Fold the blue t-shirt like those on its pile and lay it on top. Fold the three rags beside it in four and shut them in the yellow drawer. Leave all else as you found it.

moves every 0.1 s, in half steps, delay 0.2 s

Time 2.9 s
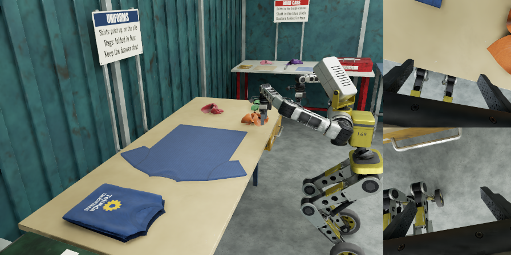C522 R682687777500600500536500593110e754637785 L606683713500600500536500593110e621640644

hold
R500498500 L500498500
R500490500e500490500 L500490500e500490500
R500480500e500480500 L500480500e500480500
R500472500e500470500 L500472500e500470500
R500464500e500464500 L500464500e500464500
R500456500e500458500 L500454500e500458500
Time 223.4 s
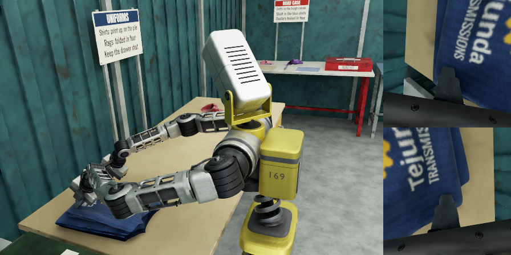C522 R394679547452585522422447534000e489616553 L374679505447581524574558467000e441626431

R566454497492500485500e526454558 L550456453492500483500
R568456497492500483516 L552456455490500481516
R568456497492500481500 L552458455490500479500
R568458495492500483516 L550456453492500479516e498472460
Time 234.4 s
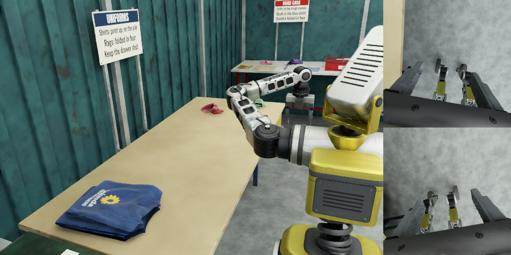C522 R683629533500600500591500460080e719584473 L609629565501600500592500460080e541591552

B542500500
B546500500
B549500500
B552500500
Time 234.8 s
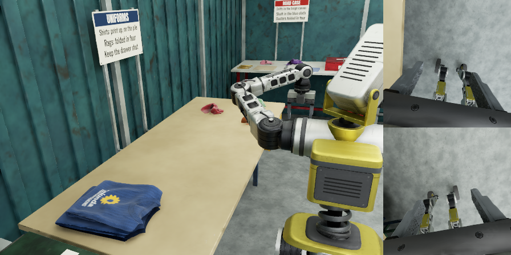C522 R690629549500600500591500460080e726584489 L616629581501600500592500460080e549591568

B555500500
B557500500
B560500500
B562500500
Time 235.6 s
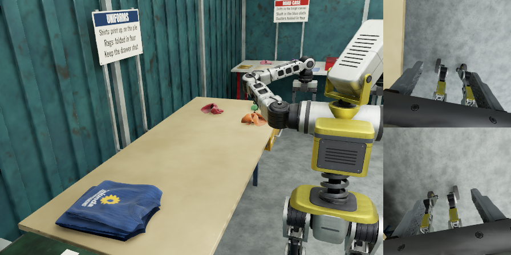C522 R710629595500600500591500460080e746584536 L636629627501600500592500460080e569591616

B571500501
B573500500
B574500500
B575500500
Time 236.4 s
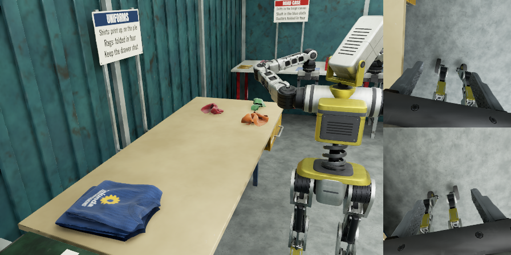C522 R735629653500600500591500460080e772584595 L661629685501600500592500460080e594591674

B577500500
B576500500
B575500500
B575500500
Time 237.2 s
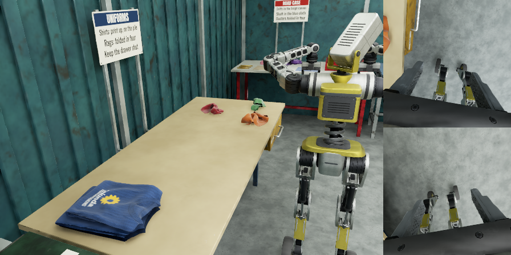C522 R761629714500600500591500460080e798584655 L688629746501600500592500460080e620591734

B568500500
B566500500
B564500500
B562500500
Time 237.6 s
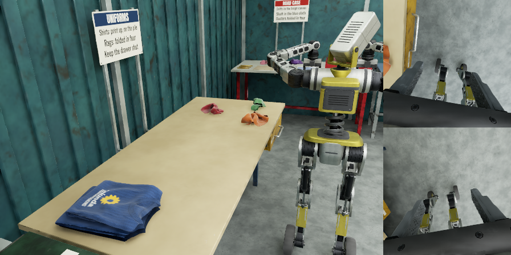C522 R773629741500600500591500460080e809584682 L699629773501600500592500460080e632591762

B559500500
B556500500
B554500500
B551500500
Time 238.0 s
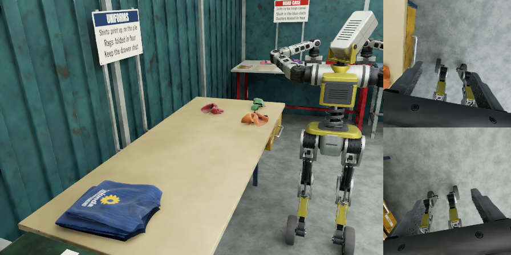C522 R783629766500600500591500460080e820584706 L710629798501600500592500460080e642591785

B548500500
B545500500
B542500500
B538500500
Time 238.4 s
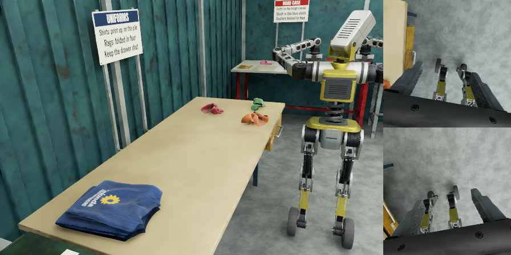C522 R792629786500600500591500460080e828584726 L719629818501600500592500460080e651591805

B534500500
B531500500
B527500500
B524500500
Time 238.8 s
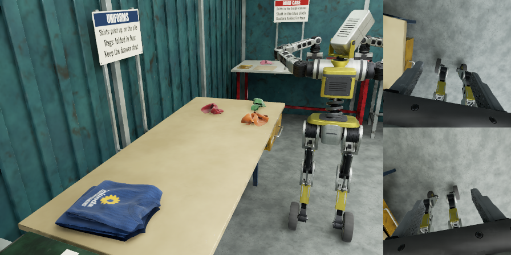C522 R798629800500600500591500460080e834584740 L725629832501600500592500460080e657591819

B520500500
B516500500
B512500500
B508500500
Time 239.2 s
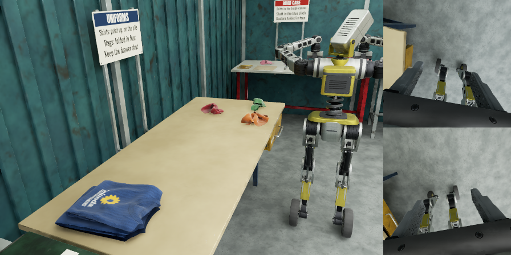C522 R802629809500600500591500460080e838584748 L729629841501600500592500460080e660591827

hold
hold
hold
hold
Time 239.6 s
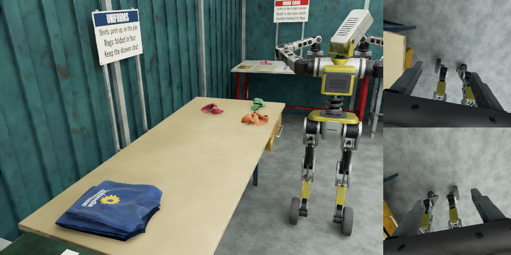C522 R803629812500600500591500460080e838584750 L730629844501600500592500460080e661591829

hold
hold
B500500504
B500500510
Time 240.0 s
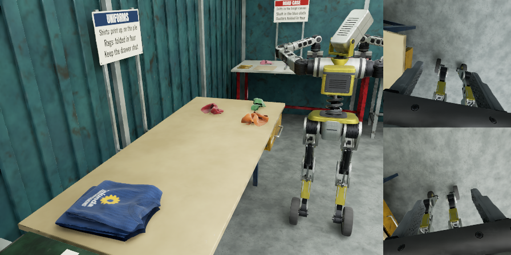C522 R803629812500600500591500460080e838584750 L730629844501600500592500460080e661591829

B500500517
B500500524
L498500500 B500500531
R498500500 B500500537
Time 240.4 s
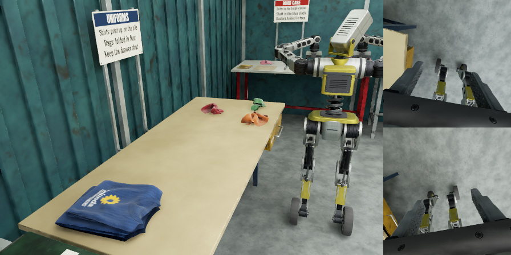C522 R800629815500600500593500463080e837584755 L726629844501600500593500463080e656591826

B500500543
B500500549
B500500554
R498500502 B500500559
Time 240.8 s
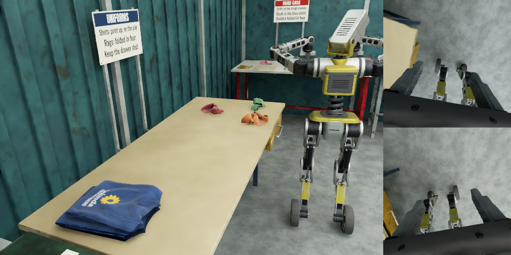C522 R789629823500600500597500474080e832584770 L711629844501600500597500474080e644591817

B500500564
L498500500 B500500569
B500500573
B500500576
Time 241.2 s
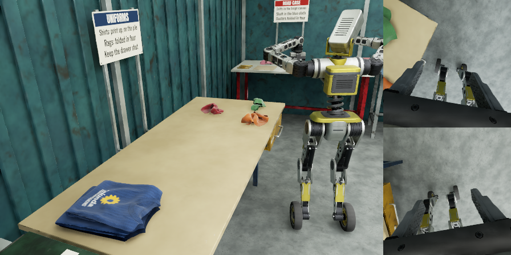C522 R769629834500600500600500492080e821584790 L689629840501600500600499492080e627591800

B500500579
B500500581
B500500583
B500500584
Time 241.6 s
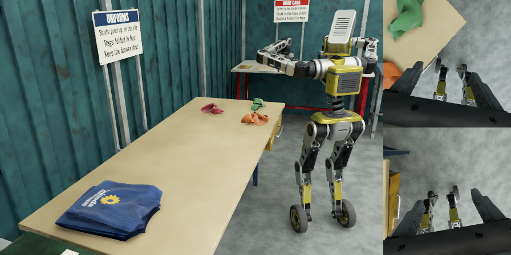C522 R742629842500600500599500516080e803584812 L663629829500600500599499516080e612591776

B500500585
L500500498 B500500585
B500500585
B500500583
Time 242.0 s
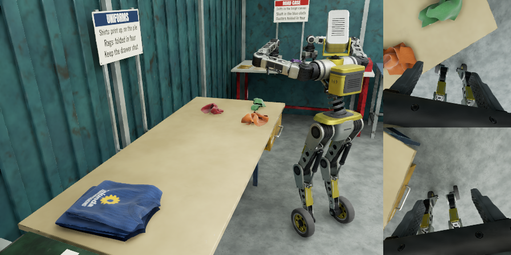C522 R712629844500600500592500540080e778584829 L638629811500600501592499540080e602591746

B500500582
B500500580
B500500577
B500500574
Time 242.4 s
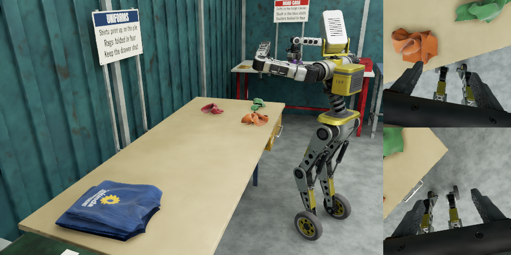C522 R682629837500600500579500562080e750584840 L619629787500600501579499562080e600591716

B500500571
L500500502 B500500567
B500500562
B500500557
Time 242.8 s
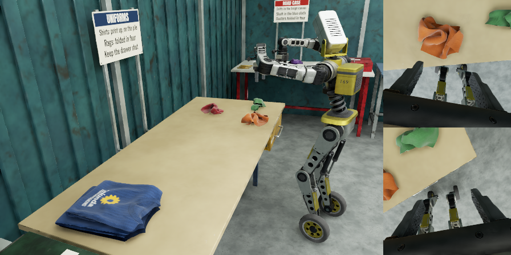C522 R658629826501600500563500577080e724584843 L608629763500600501563499578080e605591690

B500500551
B500500546
B500500540
R502500502 B500500534
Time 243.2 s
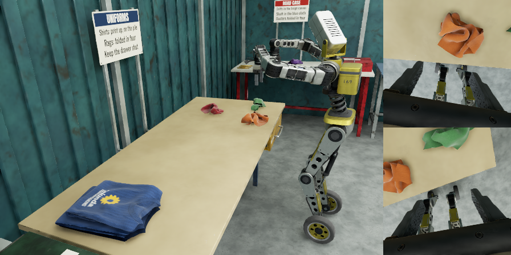C522 R642629814501600500550500587080e705584842 L603629744500600501549499587080e612591672

L500500502 B500500527
B500500521
B500500514
L500500502 B500500507
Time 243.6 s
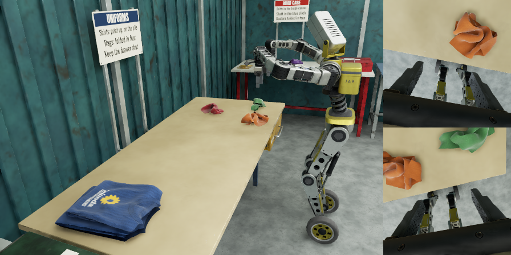C522 R634629806500600500541500591080e695584841 L602629733500600501541499591080e617591663

hold
hold
hold
hold
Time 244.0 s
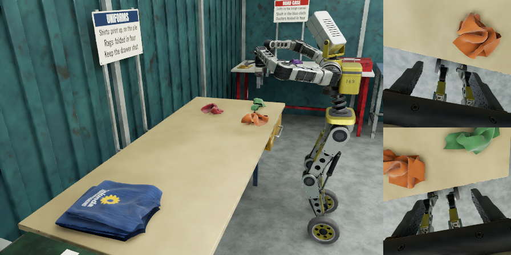C522 R632629804500600500539500592080e694584840 L601629731500600501539499592080e617591662

hold
B500500505
B500500513
B500500522
L500500498 B500500530
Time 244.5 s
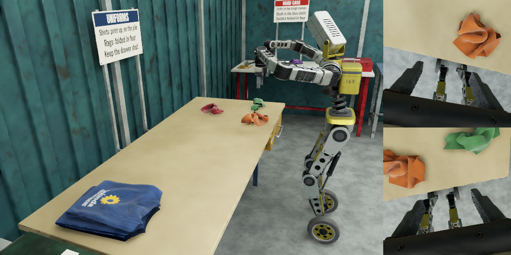C522 R632629804500600500538500592080e692584840 L601629730500600500538500592080e618591660

R500500498 L500500498 B500500538
B500500545
R498500498 B500500552
B500500559
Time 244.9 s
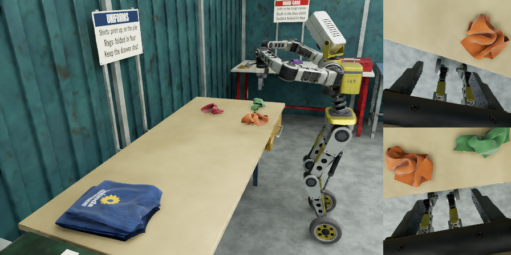C522 R624629794500600500529500596080e679584836 L601629718500600501529500596080e626591649

L500500498 B500500565
B500500570
B500500574
B500500578
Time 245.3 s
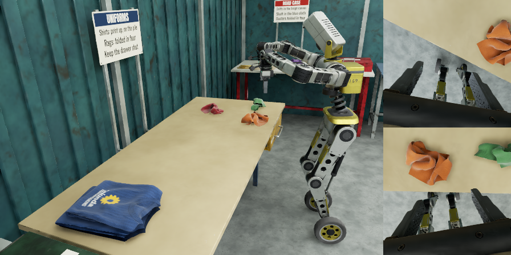C522 R613629775500600500511500599080e659584826 L604629696500600501511499599080e642591632

R500500498 B500500580
B500500582
B500500583
B500500583
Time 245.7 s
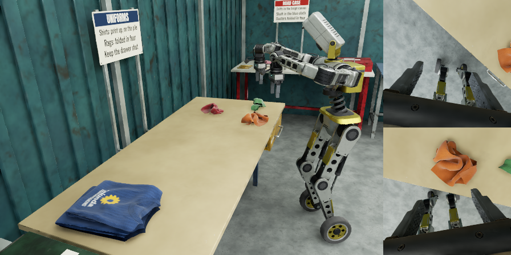C522 R604629748500600500488500599080e636584807 L614629669500600501487499599080e666591616

B500500581
B500500579
B500500577
B500500574
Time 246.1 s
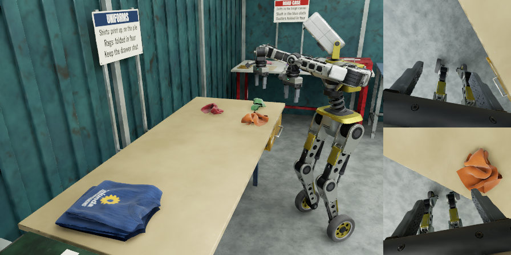C522 R602629718500600500464500593080e618584784 L631629644499600500463499593080e694591606

B500500569
R500500502 B500500563
B500500557
B500500551
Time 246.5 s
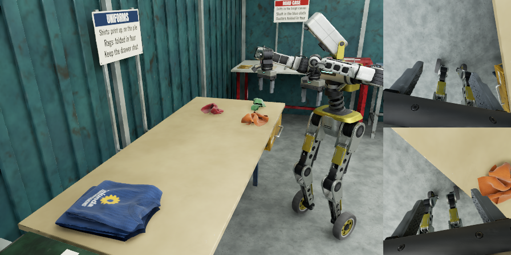C522 R606629692500600500444500583080e608584761 L651629626499600500444499583080e720591603

B500500544
B500500537
L498500502 B500500529
R498500502 B500500520
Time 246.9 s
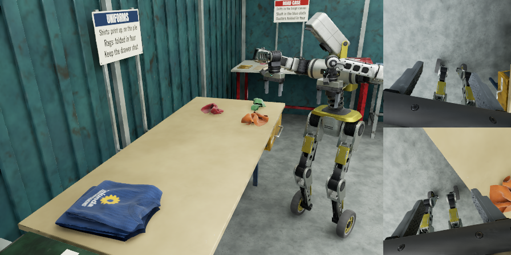C522 R611629676500600500433500574080e604584745 L666629617499600500432499574080e736591603

B500500511
R498500502 L498500500 B501500504
B507500500
R500500500 B516500499
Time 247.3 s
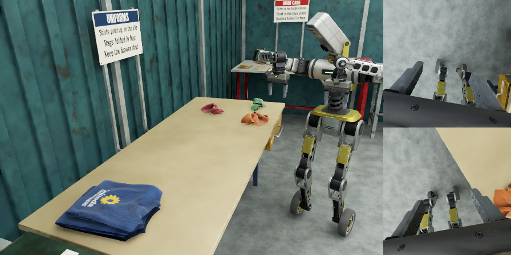C522 R614629670500600500429500570080e603584741 L671629615499600500429499570080e741591604

L498502498 B527500500
B536500500
B544500500
B551500500
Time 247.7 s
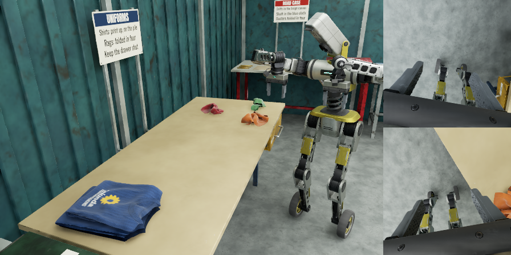C522 R608629665500600500429500570080e596584733 L665629609499600500429500570080e733591597

B558500501
B563500501
B566500500
B568500500
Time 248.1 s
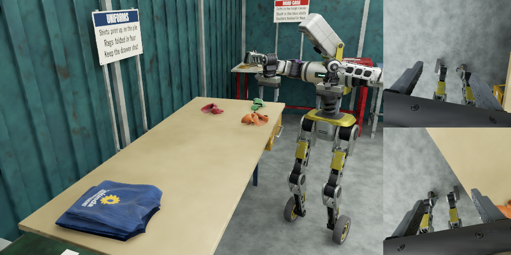C522 R592629648500600500429500570080e579584716 L649629592499600500429500570080e717591579

B569500500
B568500500
B566500500
B563500501
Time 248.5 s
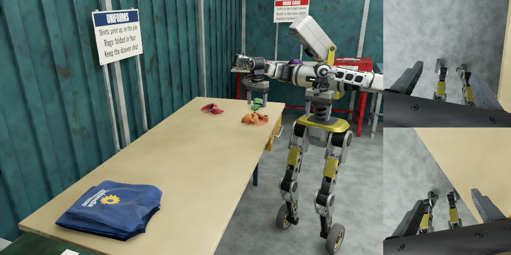C522 R572629627500600500429500570080e558584694 L629629571499600500429500570080e696591558

B558500501
B552500500
B545500500
B537500500
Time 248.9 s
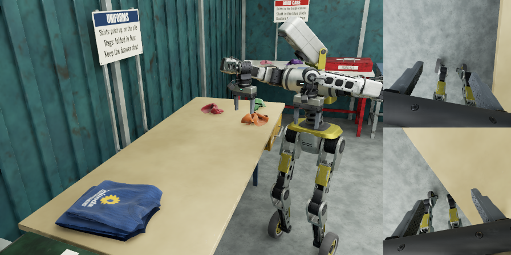C522 R553629607500600500429500570080e540584676 L610629551500600500428500570080e678591539

B528500500
B518500500
B509500500
hold
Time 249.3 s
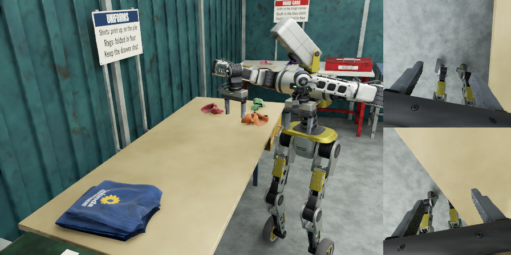C522 R543629596500600500429500570080e531584667 L600629541500600500428500570080e669591530

hold
hold
hold
hold
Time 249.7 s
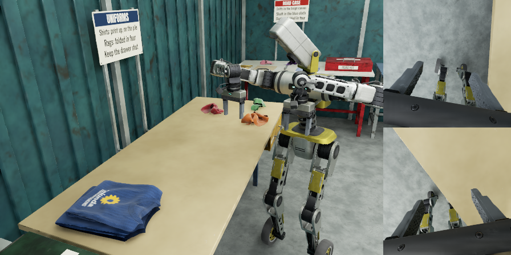C522 R542629596500600500429500570080e531584666 L599629540499600500429500570080e669591530

B500500497
B500500491
B500500483
B500500474
L498500502 B500500466
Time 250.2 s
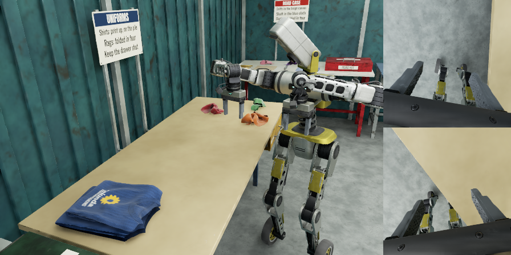C522 R541629598500600500430500571080e531584669 L597629541499600500430499571080e666591529

R500500502 L498500502 B500500458
B500500451
R498500502 B500500444
B500500438
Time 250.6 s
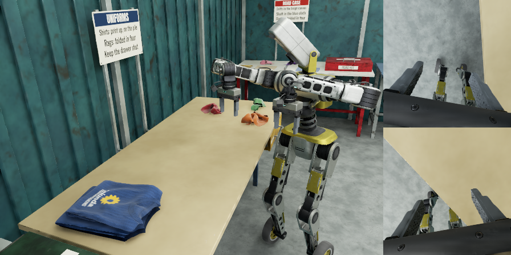C522 R536629610500600500438500579080e535584684 L586629548499600500438499578080e651591528

B500500433
L498500500 B500500429
B500500425
L500500502 B500500421
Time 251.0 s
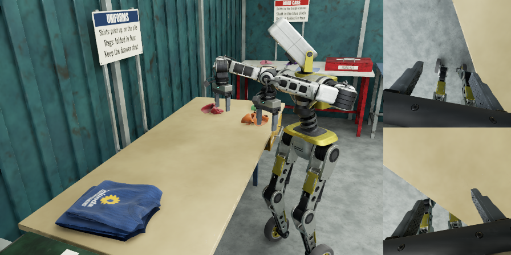C522 R531629633500600500454500589080e544584706 L567629562500600500454500589080e627591531

B500500418
B500500417
B500500417
B500500418
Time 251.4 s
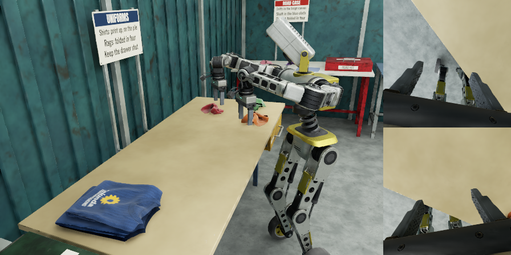C522 R530629662500600500477500597080e561584730 L549629584500600500477500597080e598591540

B500500419
B500500420
B500500423
B500500427
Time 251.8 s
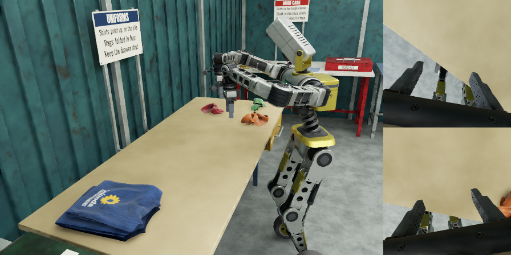C522 R537629690500600500501500600080e583584749 L536629611500600500501500600080e573591556

B500500432
B500500437
B500500442
B500500449
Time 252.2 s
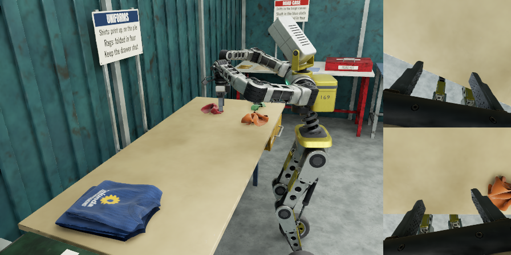C522 R548629714500600500523500597080e605584761 L530629636500600500523500597080e555591573

L500500498 B500500456
B500500464
R500500498 B500500471
B500500480
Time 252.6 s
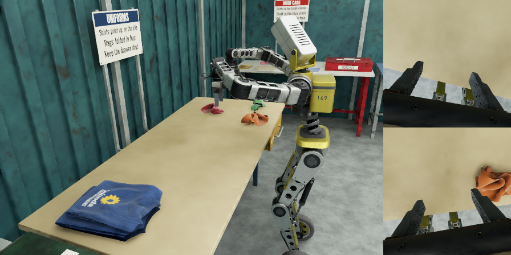C522 R559629728500600500537500593080e621584766 L529629654500600500537500593080e546591587

L500500498 B500500488
R498500498
hold
hold
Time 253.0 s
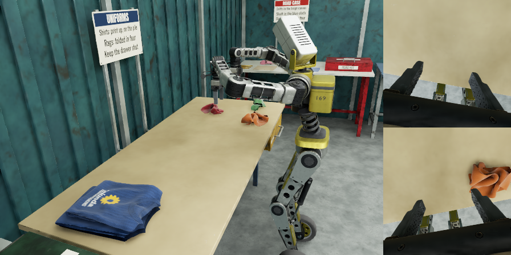C522 R563629733500600500542500591080e626584767 L530629660500600500542500591080e543591591

hold
hold
R500506500 L500506500
R500518500e500518500 L500518500e500518500
R500534500e500536500 L500536500e500536500
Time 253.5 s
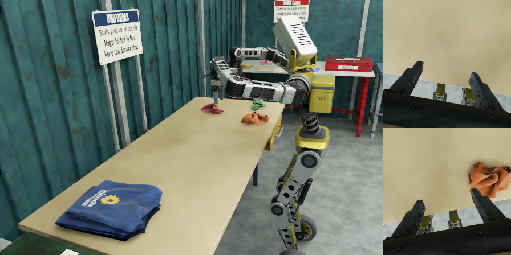C522 R563629732500600500542500591080e625584767 L530629660500600501542499591080e543592591

R500548500e500546500 L500548500e500546500
R500552500e500548502 L500552500e500548500
R500548500e500546502 L500548500e500546500
R500542500e500542500 L500542500e500542500
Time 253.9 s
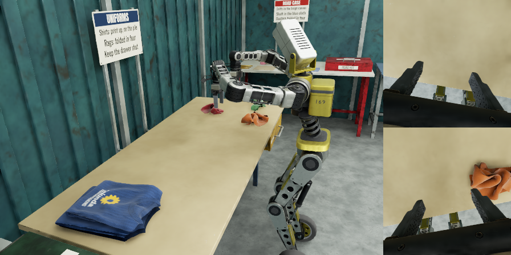C522 R563637732500600500542500591080e625593767 L530637660500600501542500591080e543601591

R500542500e500540500 L500542500e500542500
R500540500e500540500 L500540500e500540500
R500534500e500538500 L500536500e500538500
R500524502e500532498 L500524500e500532502
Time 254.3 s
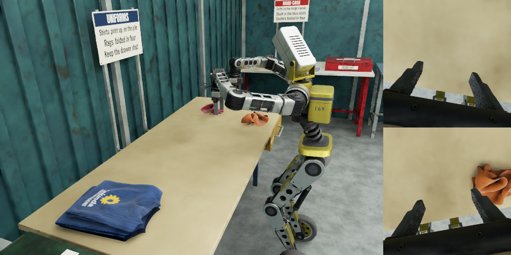C522 R563647732500600500542500591080e625602767 L530647660500600501542500591080e543610591

Re500518498 L500510500
R500502500
R500500498
hold
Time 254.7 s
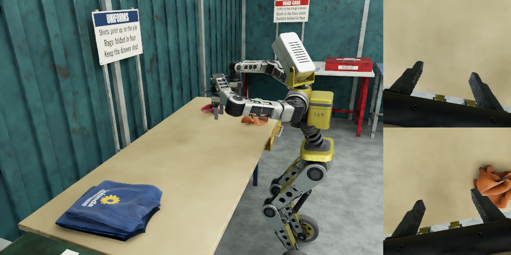C522 R563651733500600500542500591080e625607767 L530651660500600501542499591080e543614591

hold
R527520505500496500493
R556538513500490500485
R568546517500490500500
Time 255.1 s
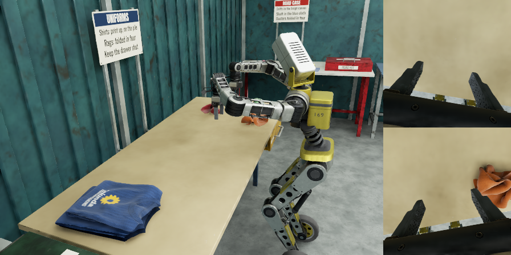C522 R565653733500600500541500591078e627607768 L530651660500600501542499591080e543614591

R566544516500490500493
R564544514500490500500
R564544516500488500493
R566546516500488500500
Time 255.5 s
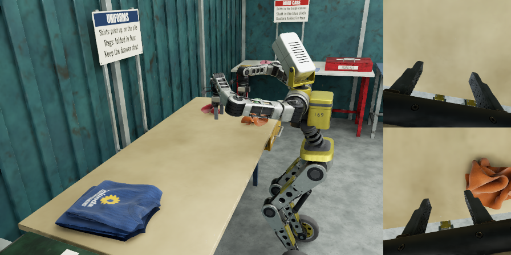C522 R579662736500600500534500594058e640613775 L530651660500600501542499591080e543614591

R566546516500490498492e564518516
R566544516500490498500e568518513
R564542514500490500493
R566544514500490500500
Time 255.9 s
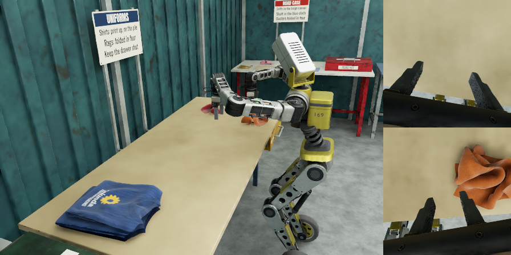C522 R593672739500600500526500597043e654618779 L530651660500600501542499591080e543614591

R562542514500490500500
R537526508
R512508503500498498500
hold
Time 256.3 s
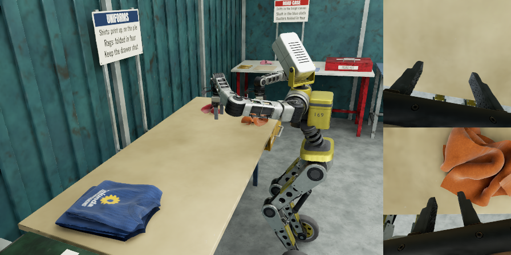C522 R605680742499600500519500598036e667624779 L530651660500600501542499591080e543614591

hold
R498524502500498500500
R498548502
R498558502
